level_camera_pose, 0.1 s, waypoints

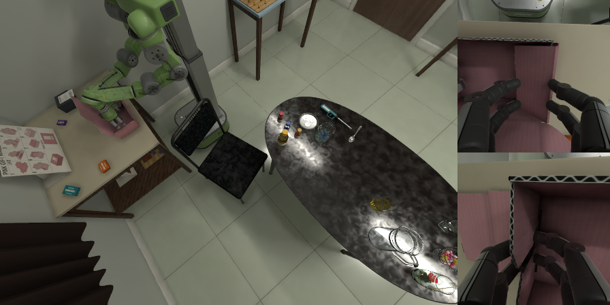R -960 1076 762, -18 97 19, 66 26 -71, 0, tips 19 -7 145, 18 5 144, -18 4 144, -18 -7 146. L -831 991 602, -5 100 -4, 62 0 -78, 38, tips 18 27 146, 18 -27 147, -18 -28 147, -18 28 147. Base. Camera 1092, -12 93 34, 99 13 0
R260769441482597519566526429000t500500500i500500500m500500500r500500500 L292748400495600496562500422038t500500500i500500500m500500500r500500500 B500500500

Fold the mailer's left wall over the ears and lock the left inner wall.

R260771441482597519565526429001t500531478i501465477m500464475r500544464 L290749402498600499562501421039t500499499m500498500
